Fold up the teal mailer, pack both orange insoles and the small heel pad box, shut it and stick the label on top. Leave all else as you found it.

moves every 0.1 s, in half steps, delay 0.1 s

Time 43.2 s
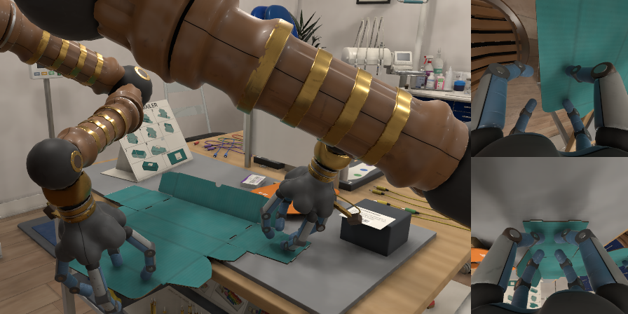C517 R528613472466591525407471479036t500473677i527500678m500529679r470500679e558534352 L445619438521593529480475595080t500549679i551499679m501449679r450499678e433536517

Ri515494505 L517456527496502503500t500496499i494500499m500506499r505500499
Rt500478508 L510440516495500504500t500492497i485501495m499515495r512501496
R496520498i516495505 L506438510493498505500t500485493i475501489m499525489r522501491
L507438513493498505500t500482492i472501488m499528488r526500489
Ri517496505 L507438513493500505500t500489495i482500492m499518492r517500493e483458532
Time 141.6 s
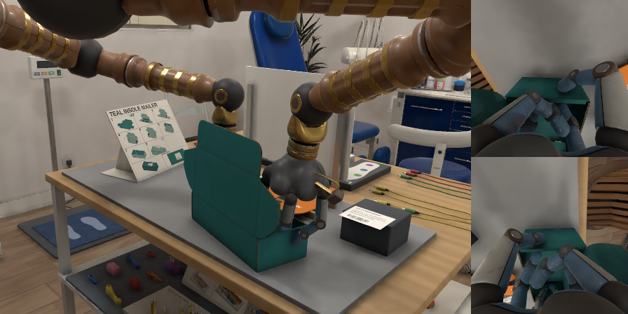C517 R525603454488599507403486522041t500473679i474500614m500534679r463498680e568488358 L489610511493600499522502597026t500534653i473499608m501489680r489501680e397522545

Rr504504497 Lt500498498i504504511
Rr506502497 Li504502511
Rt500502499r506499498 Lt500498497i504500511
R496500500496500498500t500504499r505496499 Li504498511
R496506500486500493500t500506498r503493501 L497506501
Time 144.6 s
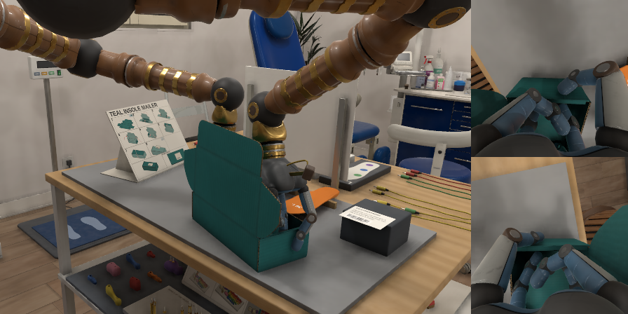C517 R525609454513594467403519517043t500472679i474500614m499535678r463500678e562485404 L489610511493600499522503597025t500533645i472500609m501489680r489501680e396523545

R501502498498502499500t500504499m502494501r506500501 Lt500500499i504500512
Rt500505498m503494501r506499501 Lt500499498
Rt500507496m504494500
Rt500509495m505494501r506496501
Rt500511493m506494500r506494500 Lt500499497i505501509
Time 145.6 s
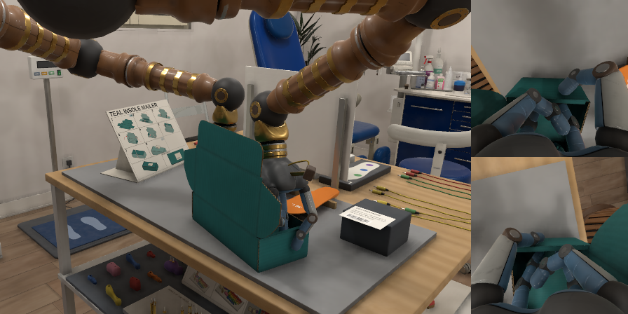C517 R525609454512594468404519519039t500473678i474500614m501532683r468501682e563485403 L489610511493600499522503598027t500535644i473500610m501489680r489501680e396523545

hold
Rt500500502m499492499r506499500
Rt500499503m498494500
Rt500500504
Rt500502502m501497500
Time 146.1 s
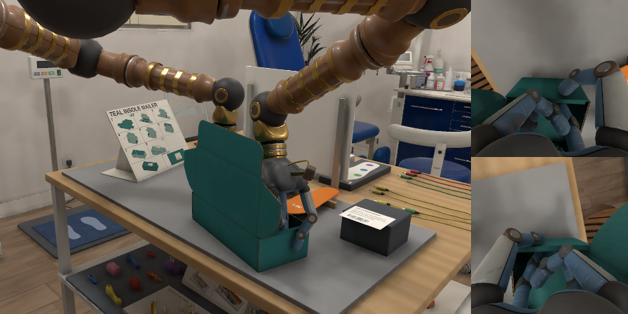C517 R525609454512594467404519519038t500471680i474500614m500528683r470500683e563485403 L489610511493600499522503598026t500534644i473500610m501489680r489501680e397523545

Rt500504499r504498499
Rt500506495m502498500r504498500
Rt500502496m502498500
hold
hold
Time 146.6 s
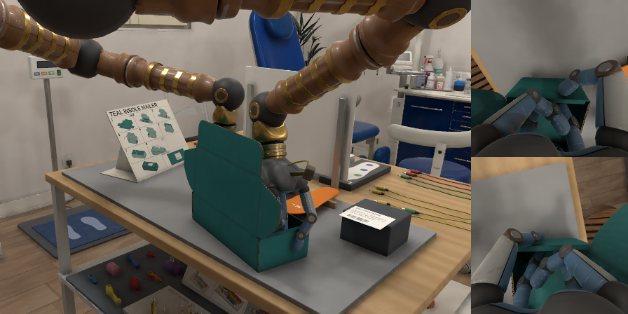C517 R525609454513594467404519518037t500471679i474500614m499527684r471501684e563485404 L489610511493600499522503598027t500535644i473500610m501489680r489501680e397523545

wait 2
Rt500503499m501495497r507499496
Rt500506498m501491498r507499499
Rt500509497
Rt500511496m501492499
Rt500513494m502493498r505498499
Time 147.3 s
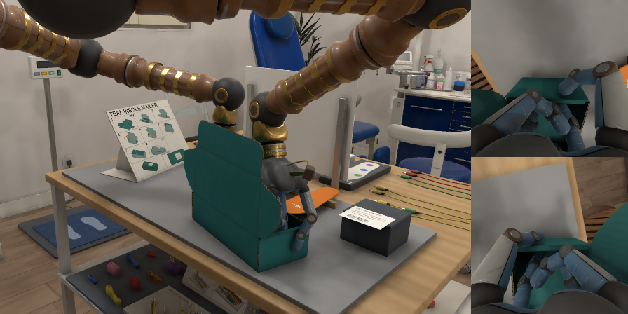C517 R525609454512594467404519518034t500472679i474500614m499527685r473502685e563485403 L489610511493600499522503598027t500535644i473500610m501489680r489501680e397523545

Rt500514493
Rt500514492r504496499
hold
hold
hold
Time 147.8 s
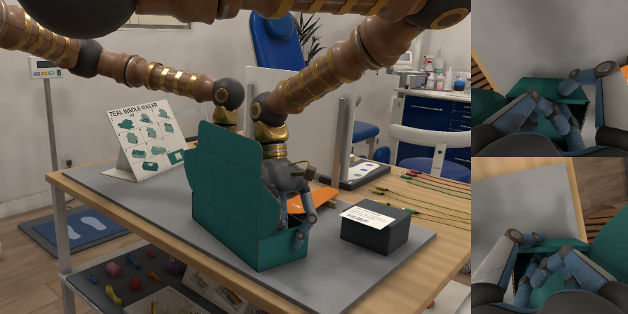C517 R525609454512594467404519519032t500474678i474500614m499527685r473502685e563485403 L489610511493600499522503598026t500534643i473500610m501489680r489501680e397523545

Rt500498501m501501499r496497500
Rt500497502m501486495r512497496
Rt500496502
Rm501488496
Rt500502498m503493497r508498497
Rt500506496m504496498r506497498
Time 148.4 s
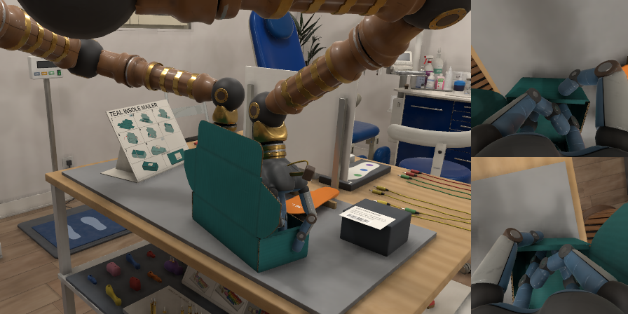C517 R525609454513594467404519518031t500469680i474500614m498520683r478501684e562485404 L489610511493600499522503598026t500534643i473500610m501489680r489501680e397523545

Rt500510494r506496498
hold
hold
Rt500503500m501501498r495499500
Rt500505500m501488495r514498494
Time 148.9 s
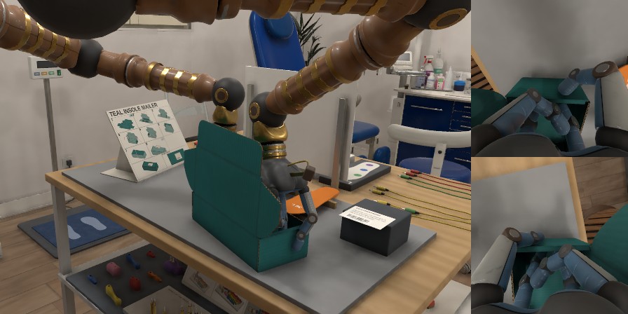C517 R525609454512594467404519518029t500472678i474500614m499521683r478501683e563485403 L489610511493600499522503598027t500535644i473500610m501489680r489501680e397523545

Rt500507500
Rt500508499m501488496r514498494
Rt500509497m502493497r509498496
Rt500509495m503496499r505497498
Rt500506495m504496499r504496498
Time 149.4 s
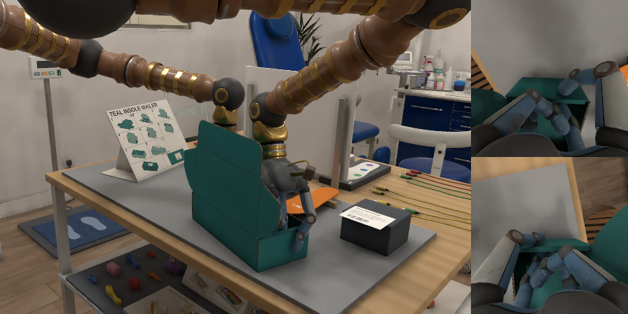C517 R525609454513594467404520518022t500474680i474500614m499515681r485502681e562485404 L489610511493600499522503598026t500534643i473500610m501489680r489501680e397523545

hold
hold
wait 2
Rt500499501m501493496r508499497
Rm501490494r510499495
Rt500499500m502488493
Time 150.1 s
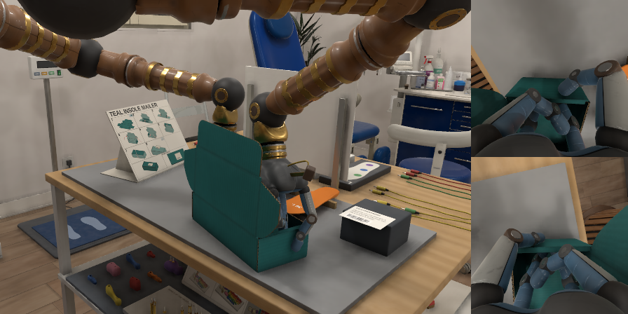C517 R525609454513593467404520518021t500473679i474500614m500513681r486500681e562485404 L489610511493600499522503598026t500534643i473500610m501489680r489501680e397523545

Rt500501498m502487492r512498494
Rt500503497m501493497r507499497
Rt500506496m500495498r504501498
Rt500509496m499498500r502501499
Rt500511495m500499499r502501499
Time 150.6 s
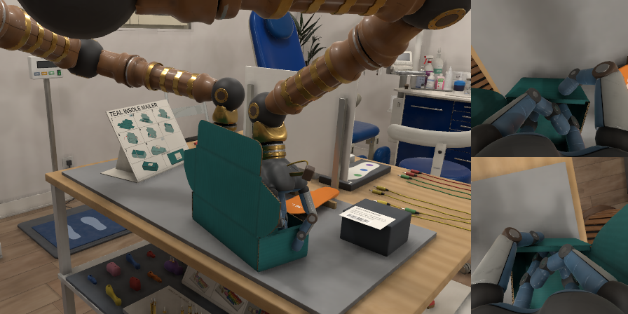C517 R525609454513593467404520518019t500472678i474500614m500511679r489499680e562485404 L489610511493600499522503598027t500535644i473500610m501489680r489501680e397523545

Rt500513495m500499499r502500499
Rt500513495
Rt500513496m500497499
Rt500511496m501494498r505498497
Rt500509496m501491497r507496496
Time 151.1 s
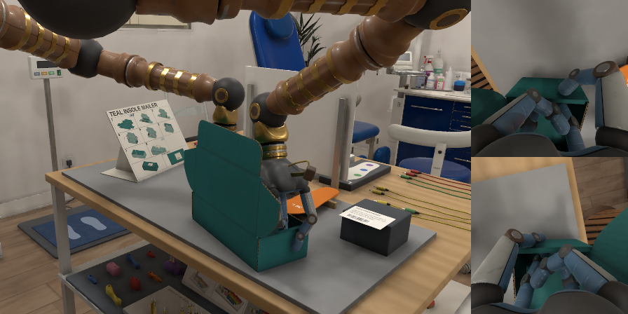C517 R525609453513593467404520518018t500476679i474500614m500514681r488502680e563485404 L489610511493600499522503598026t500534643i473500610m501489680r489501680e397523545

R496500500509500505500t500507495m501490495r510494494
R498500499520500513500t500505495m502488493r512493493
R502500496527500517500t500504495m501487493r513494493
R503500495529502518500
R502502496527502517500e515508415
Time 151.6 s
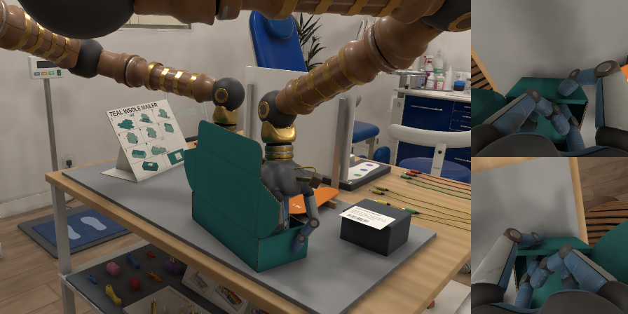C517 R525609454502599484403505522017t500473677i474500614m501510679r490498679e567487386 L489610511493600499522503598026t500534643i473500610m501489680r489501680e396523545

R502504496524500515500
R501508498515500510500t500502502m497501500r500504500
R501516498508500506500t500511497i501500501m496502499r500507500
R500520500504500505500t500512494i502499503r499509500
R498524499t500505497i503498508m498499499r501503500
